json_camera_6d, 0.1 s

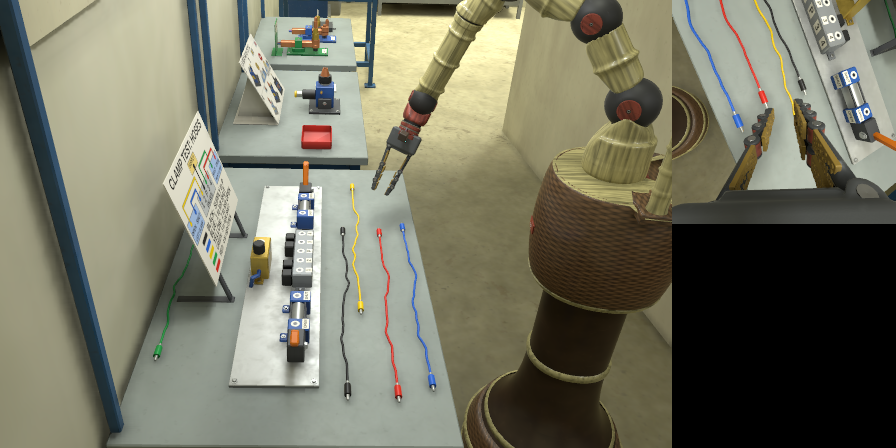R 142 -115 1825, -41 89 21, -89 -44 10, 30. Base. Camera 1880, 3 -84 -54
{"arm": {"position": [0.142, -0.115, 1.825], "rotation": [-0.178, 0.149, -0.973, -0.895, -0.436, 0.097], "gripper": 0.030}, "base": [0.000, 0.000, 0.000]}

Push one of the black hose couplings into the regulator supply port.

{"arm": {"position": [0.100, -0.088, 1.809], "rotation": [-0.143, 0.251, -0.957, -0.950, -0.305, 0.062], "gripper": 0.030}, "base": [0.000, 0.000, 0.000]}
